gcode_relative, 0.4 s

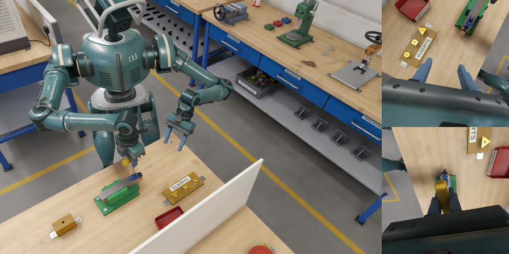R 501 -25 169, 1 1 -100, 88 47 1, 16. L 440 151 147, 32 -41 -85, -78 -63 1, 60. Base. Camera 1169 -73 1042, -65 26 -72, 31 95 7

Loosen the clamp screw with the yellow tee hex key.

T1 G91 G1 X-0.2 Y-0.1 Z2.9 A0.0 B0.0 C30.9 S0.0
